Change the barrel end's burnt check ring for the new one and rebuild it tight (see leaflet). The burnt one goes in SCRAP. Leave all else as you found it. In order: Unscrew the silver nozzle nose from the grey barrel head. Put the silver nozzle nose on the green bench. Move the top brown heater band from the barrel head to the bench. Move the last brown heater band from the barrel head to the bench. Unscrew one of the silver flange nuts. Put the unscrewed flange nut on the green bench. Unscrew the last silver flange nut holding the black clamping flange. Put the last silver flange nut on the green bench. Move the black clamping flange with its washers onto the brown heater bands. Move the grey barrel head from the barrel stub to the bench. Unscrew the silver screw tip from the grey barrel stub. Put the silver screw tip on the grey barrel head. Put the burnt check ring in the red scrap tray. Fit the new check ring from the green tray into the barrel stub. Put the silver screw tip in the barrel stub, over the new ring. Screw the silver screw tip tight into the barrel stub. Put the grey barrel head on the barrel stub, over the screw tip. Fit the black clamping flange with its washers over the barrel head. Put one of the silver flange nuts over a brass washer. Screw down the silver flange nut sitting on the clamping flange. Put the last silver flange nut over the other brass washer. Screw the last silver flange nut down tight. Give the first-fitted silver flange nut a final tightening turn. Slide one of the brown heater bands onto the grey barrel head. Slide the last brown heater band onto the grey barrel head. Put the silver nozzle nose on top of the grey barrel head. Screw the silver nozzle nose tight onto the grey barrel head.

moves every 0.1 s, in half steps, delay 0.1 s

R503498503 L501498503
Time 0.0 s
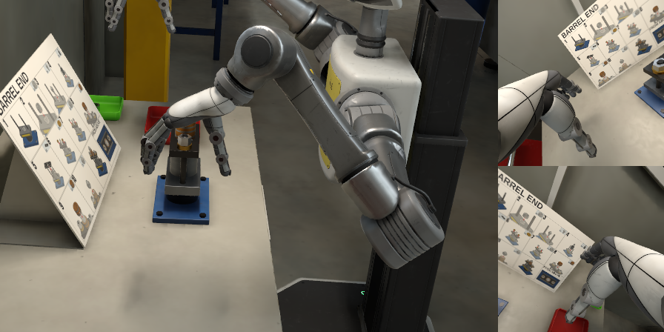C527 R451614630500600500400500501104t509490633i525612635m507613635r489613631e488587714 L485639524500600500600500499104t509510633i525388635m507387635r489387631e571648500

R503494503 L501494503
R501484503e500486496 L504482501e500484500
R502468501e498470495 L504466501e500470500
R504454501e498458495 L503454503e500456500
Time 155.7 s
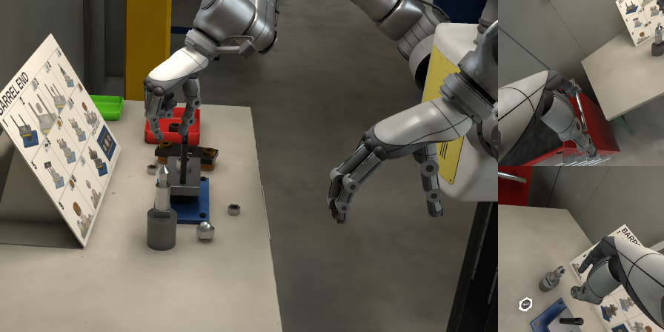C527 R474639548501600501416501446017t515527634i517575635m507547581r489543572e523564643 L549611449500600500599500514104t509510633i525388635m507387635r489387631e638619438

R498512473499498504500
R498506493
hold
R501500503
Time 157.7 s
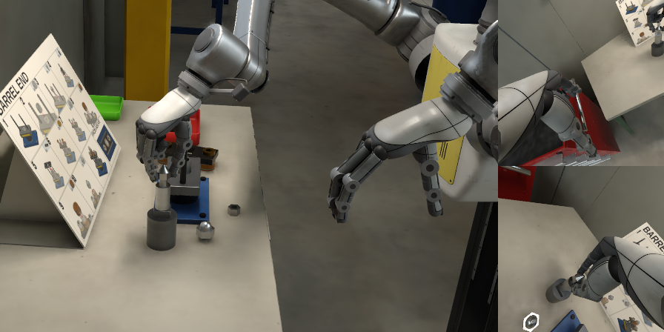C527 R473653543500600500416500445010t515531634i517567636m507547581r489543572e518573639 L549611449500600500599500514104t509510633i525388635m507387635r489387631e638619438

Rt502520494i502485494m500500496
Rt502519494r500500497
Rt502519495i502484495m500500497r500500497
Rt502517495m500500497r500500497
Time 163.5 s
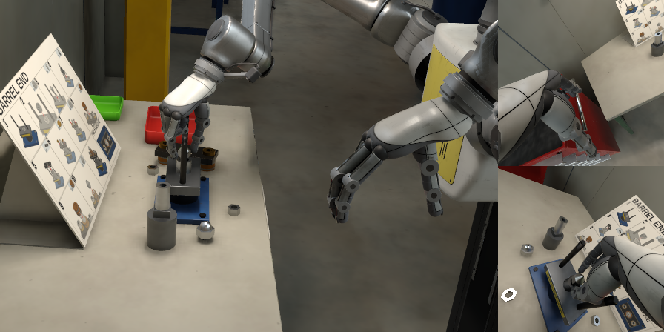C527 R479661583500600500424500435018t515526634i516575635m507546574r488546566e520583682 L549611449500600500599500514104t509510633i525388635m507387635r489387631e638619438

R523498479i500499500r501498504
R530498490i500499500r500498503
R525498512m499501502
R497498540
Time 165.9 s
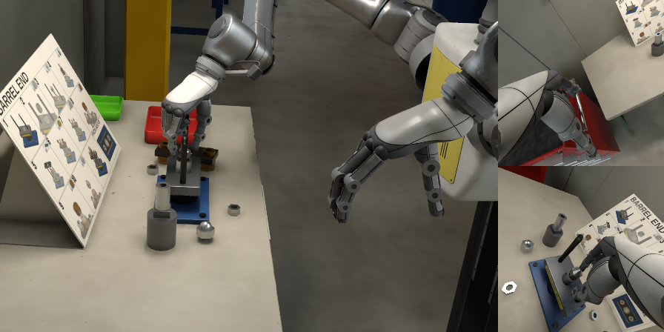C527 R476661586500600501425500434018t515527634i517575636m506547580r489543571e520582683 L550611449500600500599500514104t509510633i525388635m507387635r489387631e638619438

R532498446
R555498474e496498488
R551496513
R513498550
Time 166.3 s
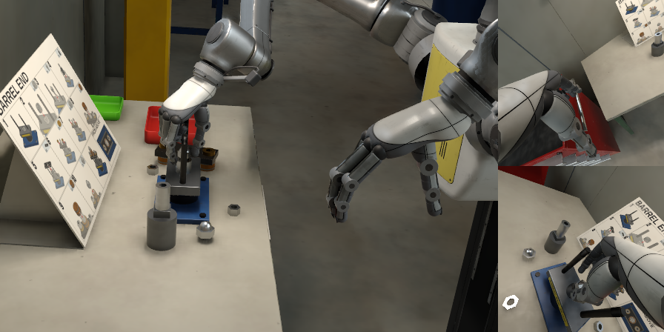C527 R482661579499600501424500435019t514526634i517575636m506547580r489543571e520582681 L549611449500600500599500514104t509510633i525388635m507387635r489387631e638619438

R473500558
R450500530
R453500488i499493499
R489498457
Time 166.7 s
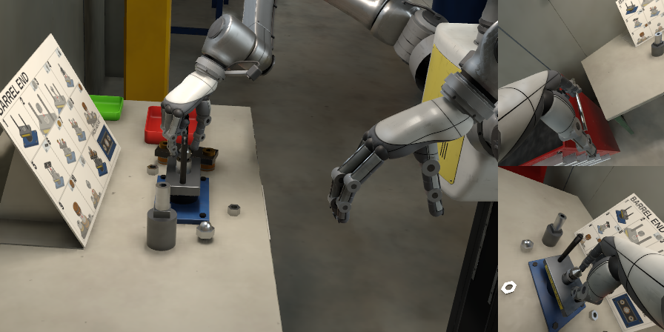C527 R476661586500600500425500434018t515527634i517575636m506547580r489543571e520583683 L549610449500600500599500514104t509510633i525388635m507387635r489387631e638619438

R532498446i500499500e484498453
R553496473
R550496515
R513500550
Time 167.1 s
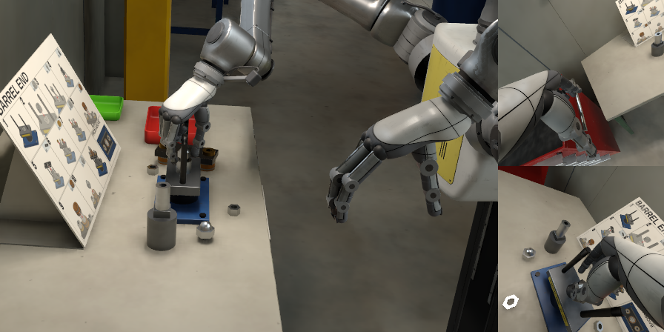C527 R482661579499600501424500434019t514526634i517574636m506547580r489543571e520582681 L549611449500600500599500514104t509510633i525388635m507387635r489387631e638619438

R473500558i499500500
R449500527i499499499
R453500488i499493498e488496470
R489498457i500497499e483496455
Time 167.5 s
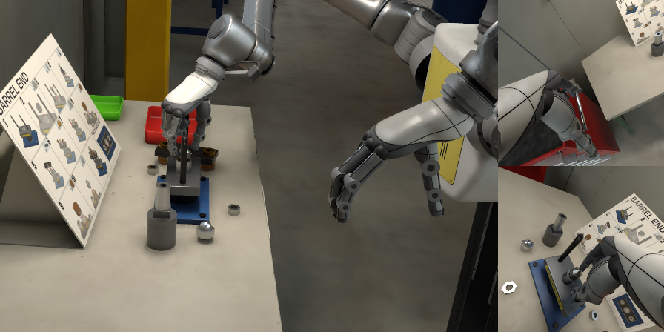C527 R476661586500600500425500434018t515527634i516576636m506547580r489543571e520583683 L550610449500600500599500514104t509510633i525388635m507387635r489387631e638619438

R532498446i500499500e484500457
R554498476e495502490
R550498515t501507499
R513498550
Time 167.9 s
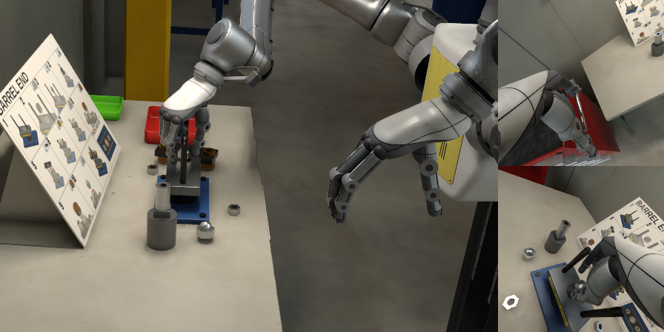C527 R482661579499600501424500434019t514526634i516575635m506547580r489543571e520582681 L549611449500600500599500514104t509510633i525388635m507387635r489387631e638619438

R473500558t500501500
R449500527t500499500
R451500487i499493499
R489498457e483496455
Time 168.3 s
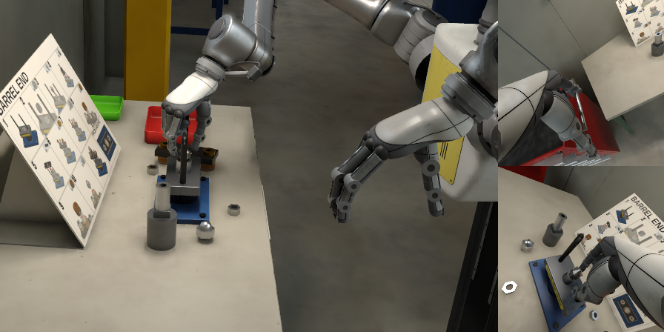C527 R476662586500600500425500434018t515527634i517576635m506547580r489543571e520583683 L550610449500600500599500514104t509510633i525388635m507387635r489387631e638619438

R532498446i500499500
R554496476
R550498515t501507499
R513498550
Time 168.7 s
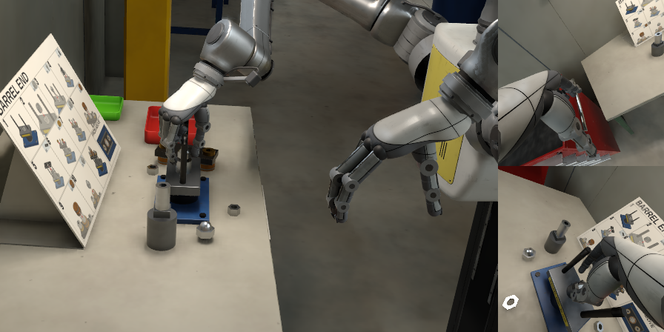C527 R482661579499600501424500435020t514525634i517575635m506547580r489543571e520582681 L549611449500600500599500514104t509510633i525388635m507387635r489387631e638619438

R473500558t500501500
R451500528
R453500488i499493499e489494468
R489498457
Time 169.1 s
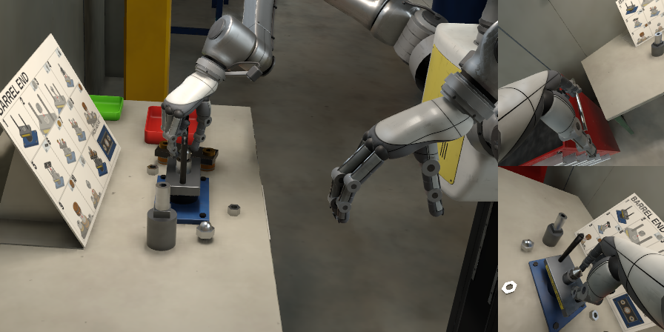C527 R477662586500600500425500434018t515527634i517575636m506547580r489543571e520582683 L550611449500600500599500514104t509510633i525388635m507387635r489387631e638619438

R528498444i500499500
R535496460
Rt501507499
R503498497t501506500
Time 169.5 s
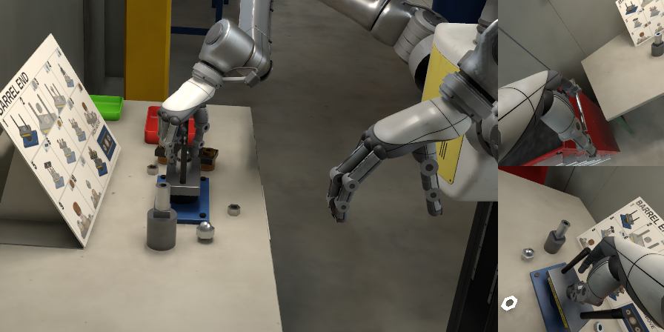C527 R479661577500600501424500434020t514525634i517575636m506547580r489543571e518582677 L549611449500600500599500514104t509510633i525388635m507387635r489387631e638619438

R501500503t500502500
R505500504t500500501
R521498519t500499500
R536498535
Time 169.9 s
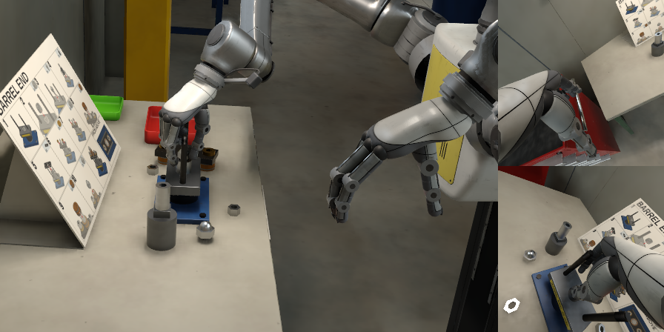C527 R480662577500600500424500434017t515527635i517575636m506547580r489543571e519583679 L549611449500600500599500514104t509510633i525388635m507387635r489387631e638619438

R510498551
R472498556e516496536
R449500527e503494503
R453500488
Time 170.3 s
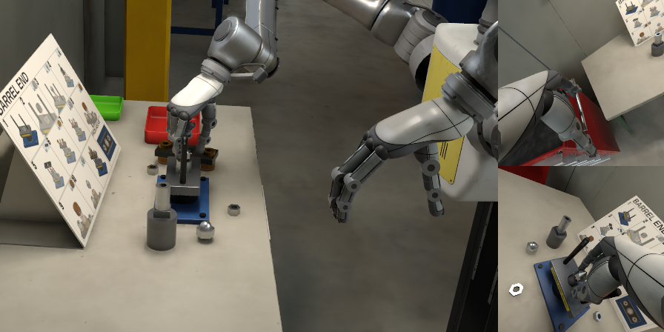C527 R479661586499600500425500434020t515527634i517578636m506547580r489544571e521582685 L550611449500600500599500514104t509510633i525388635m507387635r489387631e638619438

R489498457
R532498446
R554498476
R550498515t501507499
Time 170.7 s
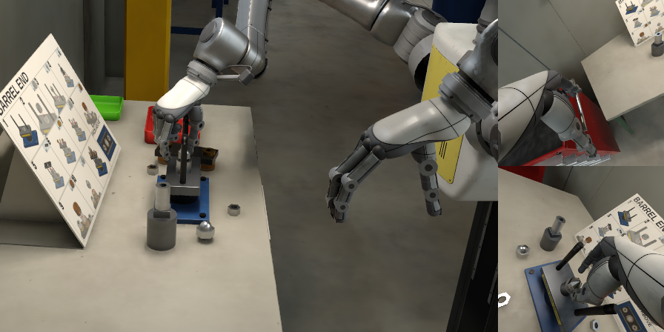C527 R479662579500600501425500434022t514522635i517575636m506547580r489543571e519583679 L549611449500600500599500514104t509510633i525388635m507387635r489387631e638619438

R513498548e516496541
R473498558t500501500e518494537
R450500530e504496506
R453500488i499493499
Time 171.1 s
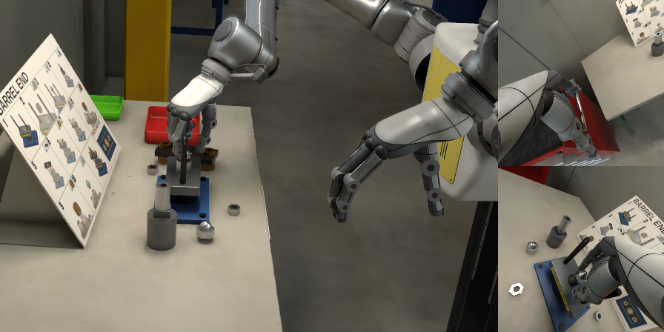C527 R479662586499600500425500434019t515527634i517578636m506547580r489544571e521582685 L550611449500600500599500514104t509510633i525388635m507387635r489387631e638619438

R490498455i499498499
R532498446
R552498475
R549498517
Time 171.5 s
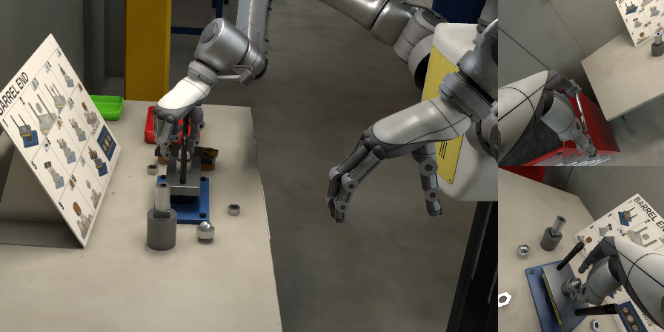C527 R479662579500600501425500434022t514523635i516574635m506547580r489543571e519583679 L549611449500600500599500514104t509510633i525388635m507387635r489387631e638619438

R513498550
R473498558i500500501e517496539
R448500529e503494503
R453500488i500493500e488498470
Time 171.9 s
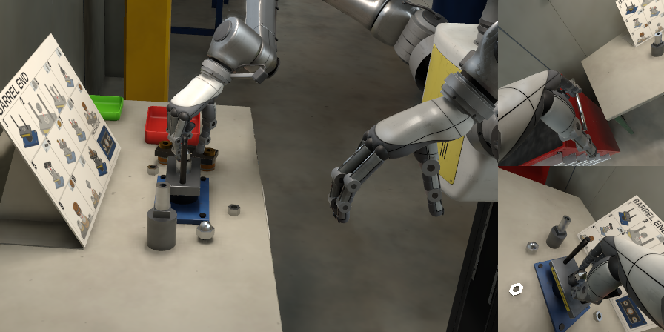C527 R479662586499600500425500434020t515527634i516579636m506547580r490544571e521582685 L550611449500600500599500514104t509510633i525388635m507387635r489387631e638619438

R489498457i500497499e481502454
R532498446i500499499e484500457
R552498475t500501500
R550498515t501507499
